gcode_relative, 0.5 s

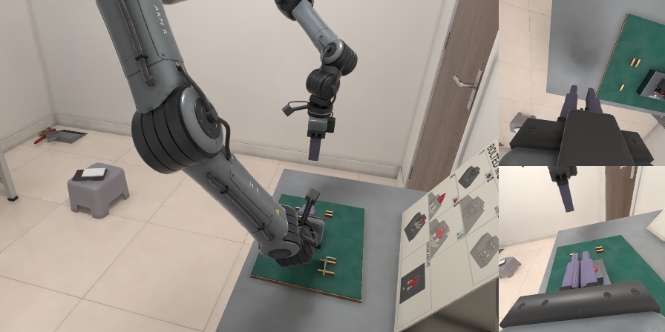R 368 -25 76, 8 96 -26, 100 -8 0, 6. L 362 202 122, 0 0 -100, 0 -100 0, 20. Base. Camera 380 -804 629, -18 85 -49, 97 22 3

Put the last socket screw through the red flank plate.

T1 G91 G1 X0.0 Y0.0 Z0.0 A0.0 B0.0 C0.0 S21.2
